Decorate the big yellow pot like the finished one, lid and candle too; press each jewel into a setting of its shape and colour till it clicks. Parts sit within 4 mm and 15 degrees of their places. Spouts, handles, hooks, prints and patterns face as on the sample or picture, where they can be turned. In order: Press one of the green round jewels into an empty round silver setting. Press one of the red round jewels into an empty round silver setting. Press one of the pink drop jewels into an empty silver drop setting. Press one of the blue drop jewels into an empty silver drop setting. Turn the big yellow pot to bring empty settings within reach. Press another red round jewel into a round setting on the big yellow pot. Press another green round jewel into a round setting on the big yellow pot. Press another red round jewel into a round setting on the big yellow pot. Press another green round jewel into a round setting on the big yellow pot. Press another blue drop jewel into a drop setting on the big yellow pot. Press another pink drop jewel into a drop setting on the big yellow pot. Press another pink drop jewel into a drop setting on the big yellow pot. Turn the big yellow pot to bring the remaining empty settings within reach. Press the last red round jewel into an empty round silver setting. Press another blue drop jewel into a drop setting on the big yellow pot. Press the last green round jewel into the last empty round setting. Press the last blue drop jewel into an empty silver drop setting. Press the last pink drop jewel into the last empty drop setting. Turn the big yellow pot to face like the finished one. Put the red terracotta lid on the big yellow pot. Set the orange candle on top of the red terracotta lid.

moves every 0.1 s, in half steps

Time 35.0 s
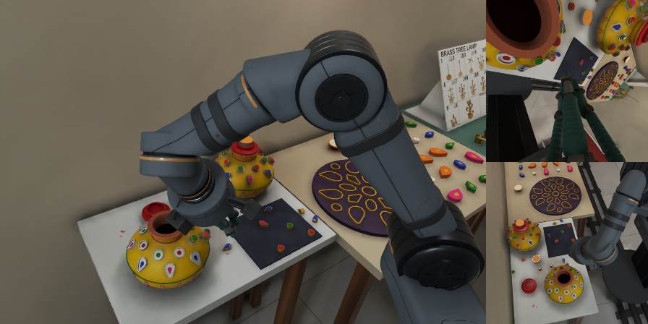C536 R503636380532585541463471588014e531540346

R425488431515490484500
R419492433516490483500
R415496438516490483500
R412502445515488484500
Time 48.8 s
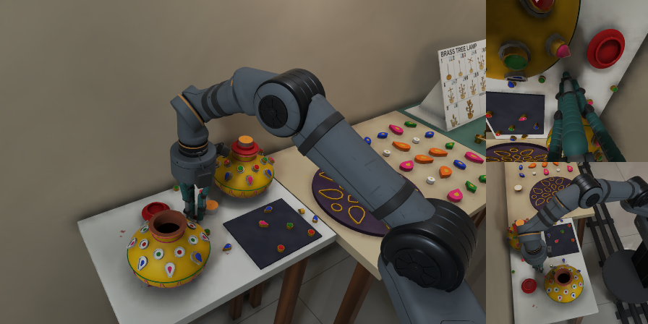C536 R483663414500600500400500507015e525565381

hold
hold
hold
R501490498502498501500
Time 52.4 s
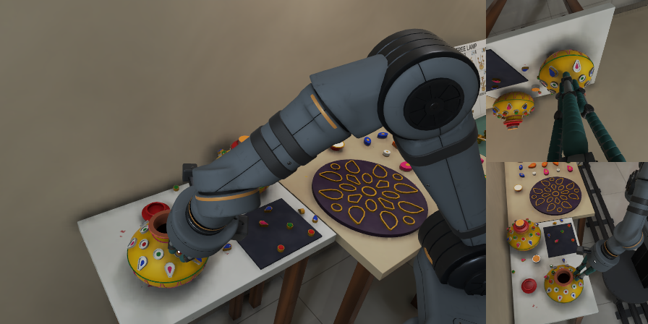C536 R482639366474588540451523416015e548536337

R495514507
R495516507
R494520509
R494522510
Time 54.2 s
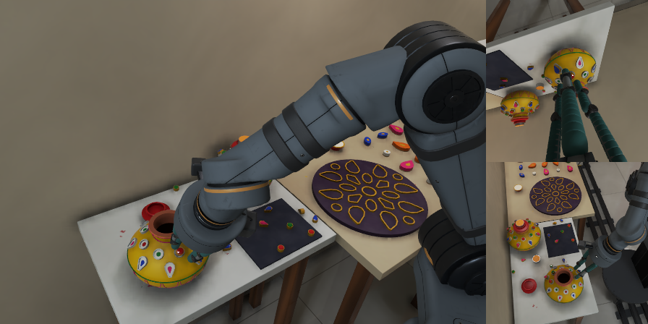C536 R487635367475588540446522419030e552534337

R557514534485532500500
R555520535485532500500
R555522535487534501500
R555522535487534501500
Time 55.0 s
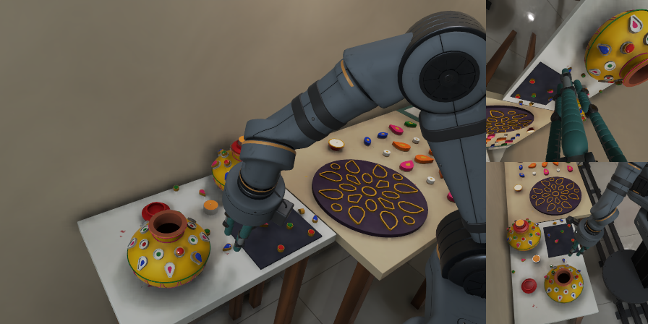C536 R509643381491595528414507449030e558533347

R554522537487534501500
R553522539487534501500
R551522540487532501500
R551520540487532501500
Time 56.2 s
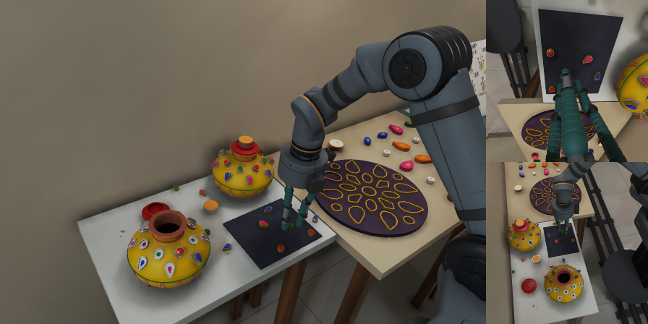C536 R542657409500600500402500518030e568543373

R509510515
R502502505502500501500
hold
hold
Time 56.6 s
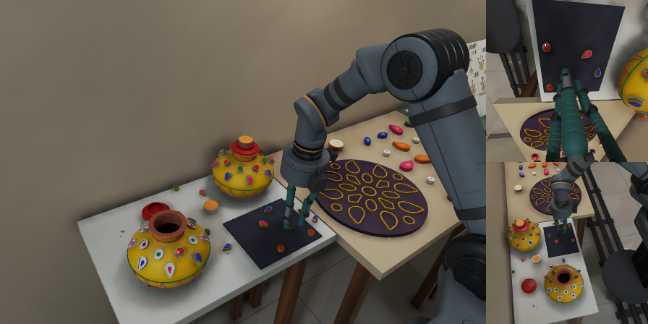C536 R543658411499600500402499519030e568544375

R497510501501490498500
R496516500501482498500
R496516500
R498512499500496500500
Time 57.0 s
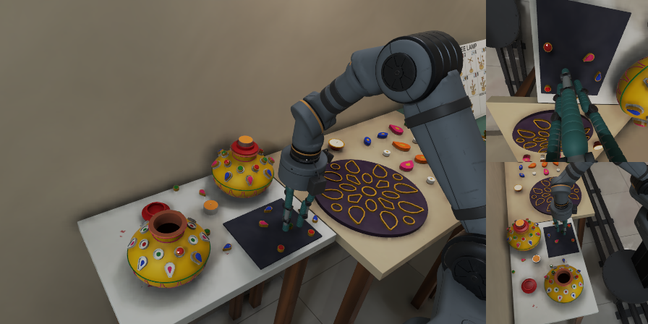C536 R542660411500600500401500511030e567546376

hold
hold
hold
R502500501500500500470
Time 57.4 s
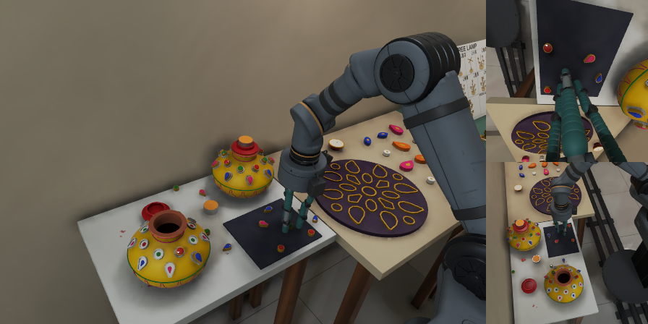C536 R542661411500600500401500510030e567546376

hold
hold
hold
hold
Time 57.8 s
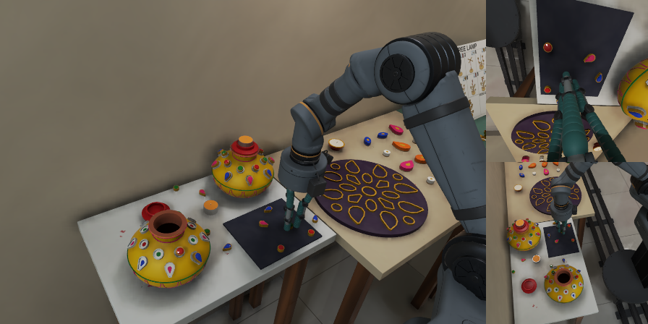C536 R542661411500600500401500510015e567546376

hold
hold
hold
R493492495
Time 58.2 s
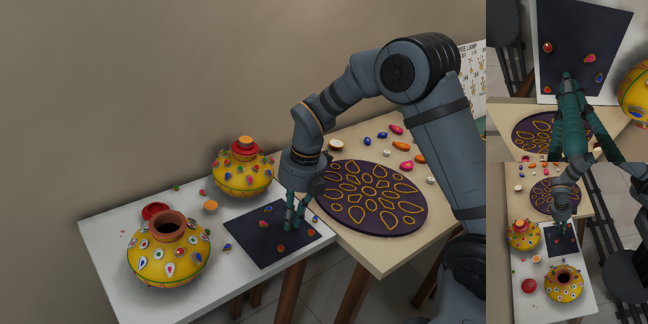C536 R542661411500600500401500510015e567546376

R480480485
R464470471503496497500e488484467
R448466453509490495500
R437464438513488494500
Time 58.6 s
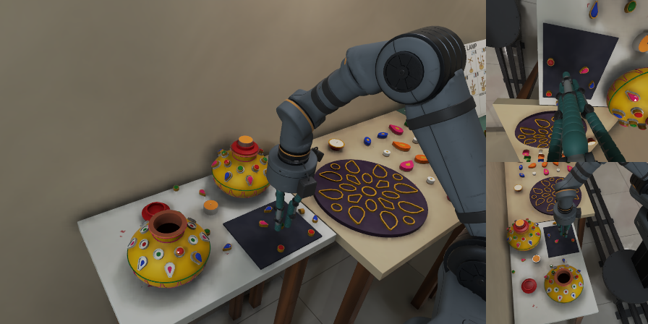C536 R534654403502600505400502506015e564543369

R431464431516486493500
R431462431514486493500
R431462431514486493500
R429464430514486493500
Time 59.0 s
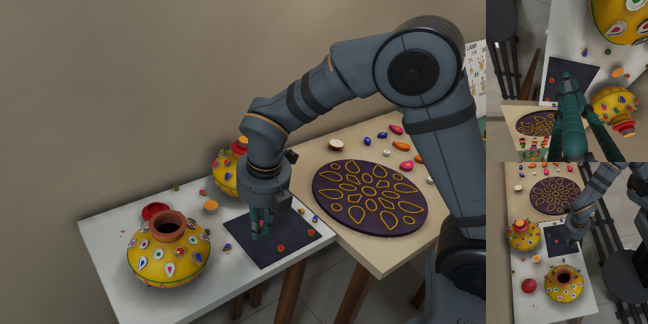C536 R519646388506598518400507496015e556537356

R427464430516486493500
R426466433516488493500
R422468436514486493500
R419470439514486493500e443510460
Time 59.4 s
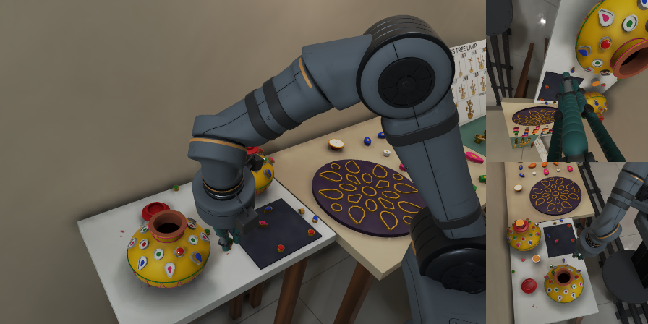C536 R505640375508596528401512488015e546535346

R417472443516486493500e437518459
R413476448516486493500
R408482456516486493500
R411492470515488495500
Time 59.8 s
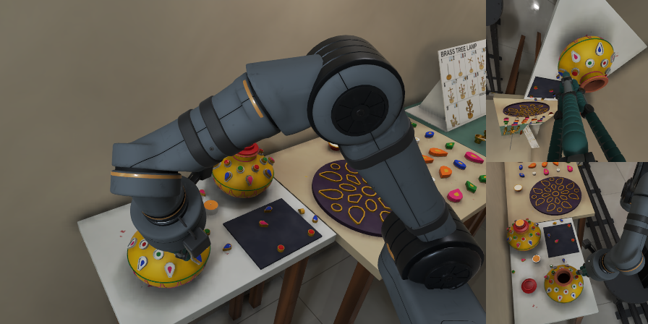C536 R483634363510591541404520479015e531539337

R420502485512490496500
R439508497508492497500
R457514506504494500500
R475512509
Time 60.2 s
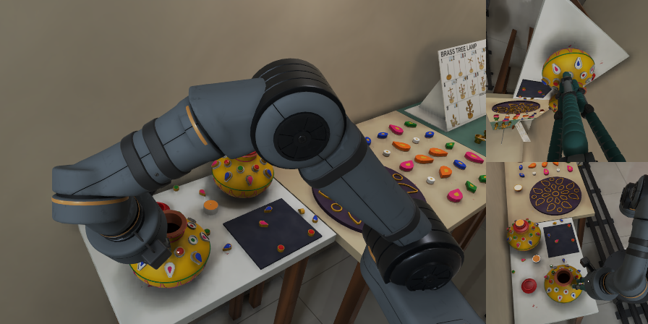C536 R471636363510588546406524476015e517545334

hold
R497500501
R500500500
hold
R501504503
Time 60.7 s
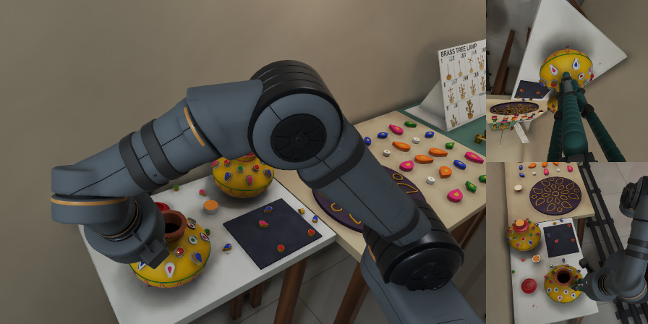C536 R471636363509588546406523475015e517545334

R500506504498500499500
R500510504
R500510504
R500510504
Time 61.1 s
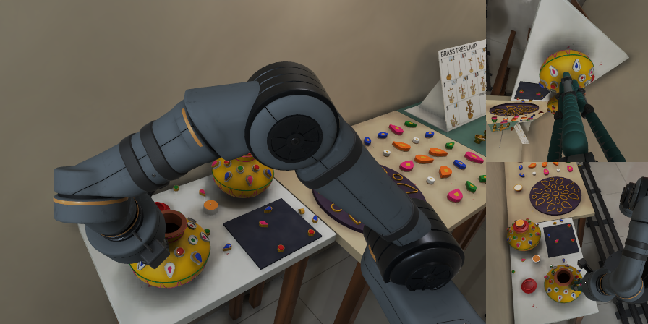C536 R471638364510588546406523475015e516546335

R500512506500498500500
R501514507
R502520512
R502522512
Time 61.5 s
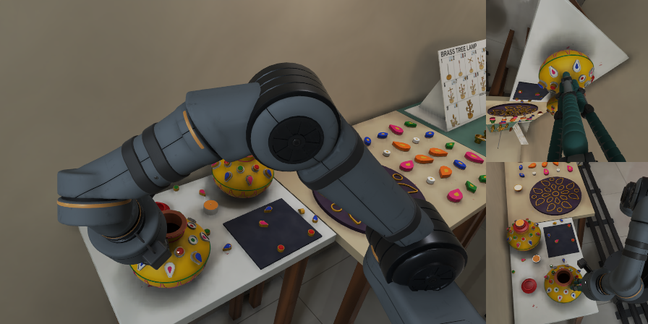C536 R471639364509588546406523474015e516546335

R502522512
R501518509
R500512506
R500510504
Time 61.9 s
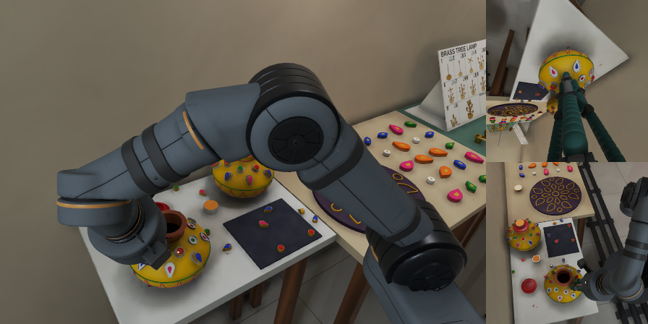C536 R471639364509588546406523474015e516546335

R500508504
hold
hold
R501506503500500500515
R499504502
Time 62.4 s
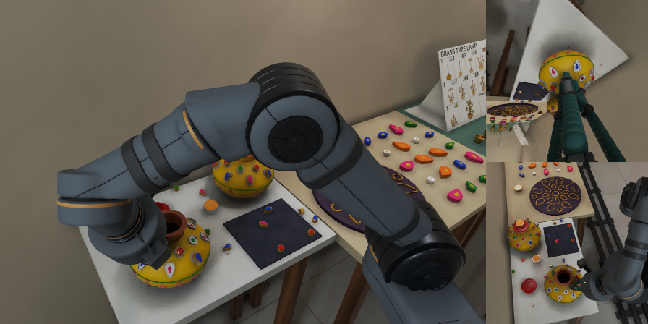C536 R471639364509588546406523475018e516546335

R500502500
R500494496
R508482486498502499500
R519472480497508501500
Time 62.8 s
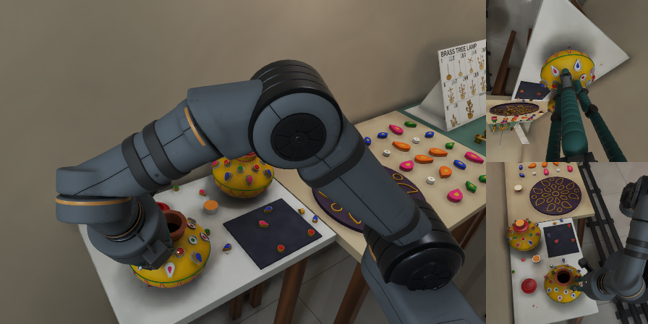C536 R472637363510589545406523475030e517545334

R544476481493518506500
R568490491490528509500
R583504508487532510500
R583514519487534512500
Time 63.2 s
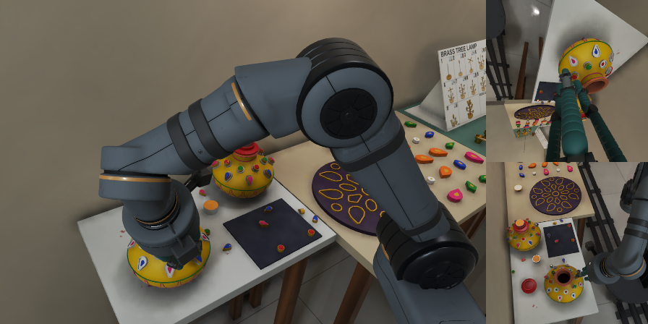C536 R487635362511592537401515494030e528540337

R580520526487534512500e568490530
R577522533485534509500e562494534
R575524539485534509500e562494534
R572524540487532512500
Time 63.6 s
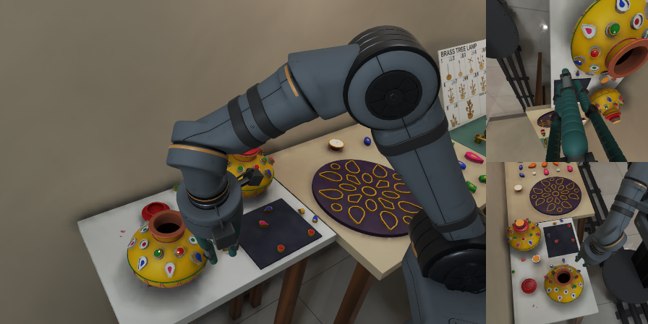C536 R503640370511596524402507518030e542538344

R573526543487534510500
R570526546487534510500
R567530547487532512500
R567530549487532512500
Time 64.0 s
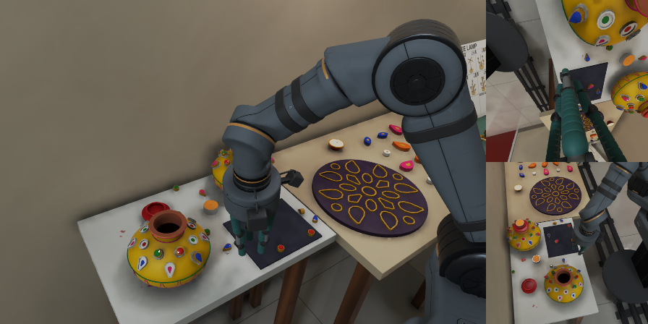C536 R518647379507599512409502541030e554537351

R567530549487532510500
R563532547487532510500
R558534543489530511500
R552534536492526510500
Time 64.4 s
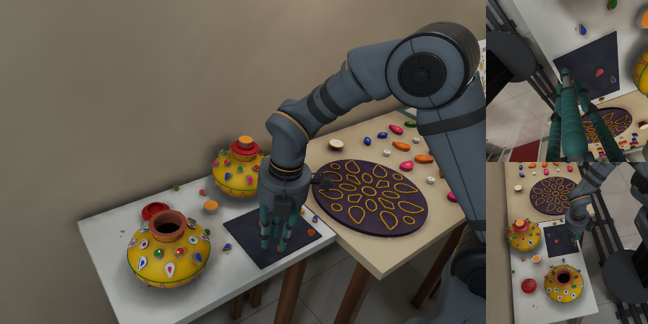C536 R531654389501600502421500561030e563539360

R539530527494516504500
R524524516497506501500
R510514508
hold
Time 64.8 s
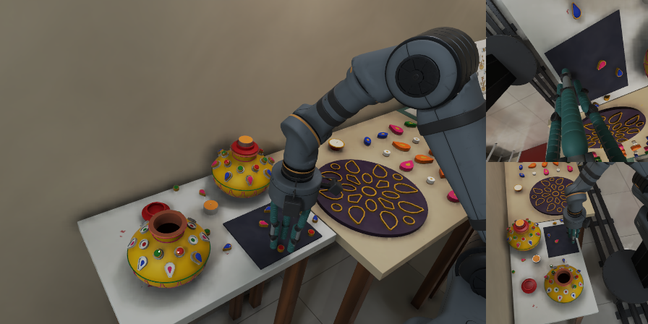C536 R536658392500600500424500565030e565541364

R500500500
hold
hold
R497508501
R497516501
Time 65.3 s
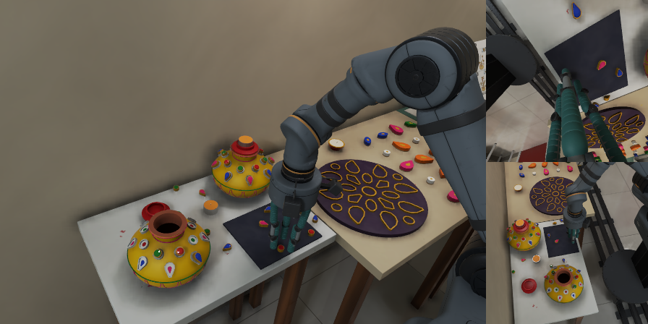C536 R536659392500600500424500565030e565542364

R497516501
R500512500
hold
hold
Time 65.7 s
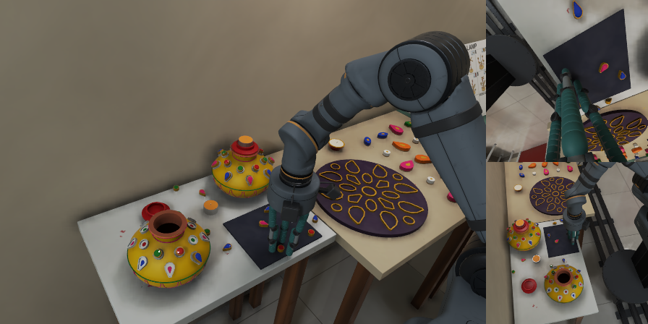C536 R535661392500600500424500565030e564543366

hold
R500500500501500498470
hold
R500500500500500500500
R500500500
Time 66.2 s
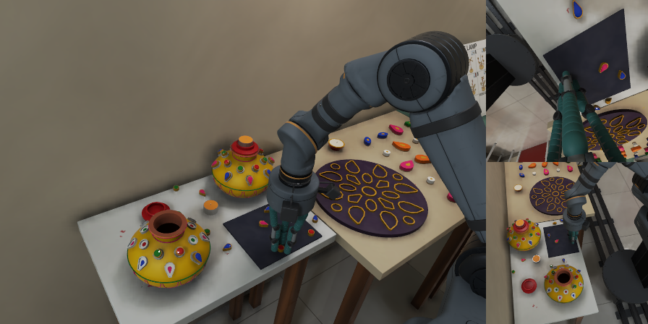C536 R535661392501600500424500565015e564543365

hold
hold
hold
hold
